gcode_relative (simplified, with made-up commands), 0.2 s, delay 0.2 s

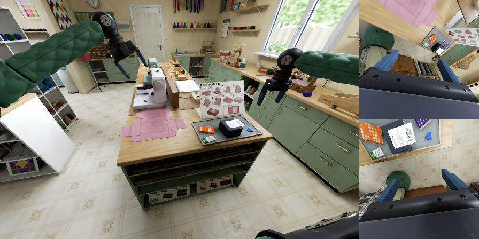R 588 -629 312, 0 0 -100, 0 -100 0, 110. L 821 31 456, -14 -46 -88, 39 -84 38, 102. Base. Head -14 36. Camera 148 -25 620, 78 -19 -60, -24 -97 0

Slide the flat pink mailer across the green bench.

T1 G91 G1 X-17.8 Y2.6 Z-19.8
T2 G91 G1 X4.0 Y7.1 Z-12.2 A-5.6 B5.6 C5.7 S96.0
